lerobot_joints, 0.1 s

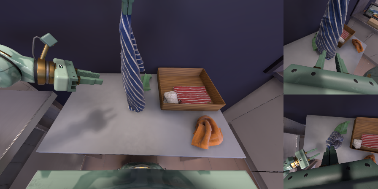R joints 136 6 -89 70 -102 110 14, 495 41 1280, 27 20 -94, 34 -94 -10, 2. L joints 118 79 -106 139 105 -40 15, 419 168 1093, 44 -70 -57, -83 -55 4, 30. Torso joints 309. Base. Head 0 52. Camera 153 1 1337, 62 0 -79, 0 -100 0
{"right_j1.pos": 135.7, "right_j2.pos": 6.1, "right_j3.pos": -88.6, "right_j4.pos": 70.1, "right_j5.pos": -101.9, "right_j6.pos": 109.5, "right_j7.pos": 13.8, "right_grip.pos": 1, "left_j1.pos": 118.3, "left_j2.pos": 79.5, "left_j3.pos": -105.6, "left_j4.pos": 138.7, "left_j5.pos": 104.7, "left_j6.pos": -40.3, "left_j7.pos": 14.6, "left_grip.pos": 27, "t1.pos": 308.7, "forward.pos": 0.0, "left.pos": 0.0, "turn_left.pos": 0.0, "pan.pos": 0.0, "tilt.pos": 52.0}

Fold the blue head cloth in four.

{"right_j1.pos": 135.4, "right_j2.pos": 6.2, "right_j3.pos": -88.3, "right_j4.pos": 70.4, "right_j5.pos": -102.5, "right_j6.pos": 109.6, "right_j7.pos": 23.0, "right_grip.pos": 0, "left_j1.pos": 118.3, "left_j2.pos": 79.1, "left_j3.pos": -105.7, "left_j4.pos": 139.2, "left_j5.pos": 103.4, "left_j6.pos": -40.6, "left_j7.pos": 16.1, "left_grip.pos": 27, "t1.pos": 308.7, "forward.pos": 0.0, "left.pos": -0.1, "turn_left.pos": 0.0, "pan.pos": 0.1, "tilt.pos": 52.0}
